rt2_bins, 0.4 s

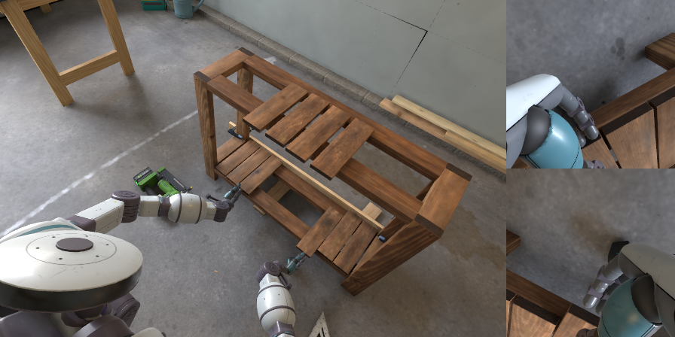R 918 -252 175, 99 -15 -3, -4 -3 -100, 30, tips 21 33 153, 30 83 155, 6 83 155. L 990 259 181, 98 21 2, 0 -10 100, 30, tips 21 -33 153, 30 -83 155, 6 -83 154. Base. Camera 337 -342 1585, 47 36 -80, 67 -74 6

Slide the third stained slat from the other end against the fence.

0 127 126 131 128 124 122 190 128 128 128 128 128 128 128 128 128 128 128 128 128 128 128 183 128 128 128 128 128 128 128 128 128 128 128 128
